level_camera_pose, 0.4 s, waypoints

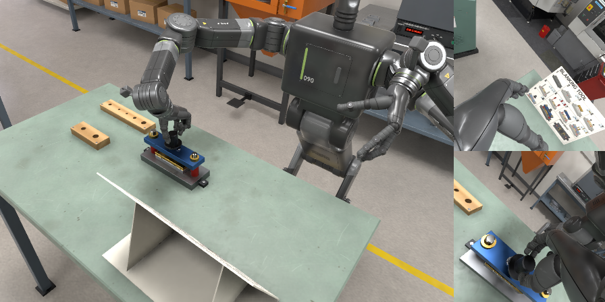R -137 679 902, 0 100 0, 48 0 88, 36, tips 15 22 125, 24 72 126, 6 73 126, -10 40 66, -22 39 59. L 292 447 635, -88 47 -4, -25 -40 88, 96, tips 15 12 123, 21 -106 124, 4 -106 125, -13 -107 122, -28 -104 102. Base. Camera 816, 3 63 77, 100 -5 0
R466670475500600500548500588036t500500500i500500500m500500500r500500500l500500500 L573612409412547496475460588096t500500500i500500500m500500500r500500500l500500500 B500500500

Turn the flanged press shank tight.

R466670476500600500549500587027t500505500i500494500m500495500r500500499
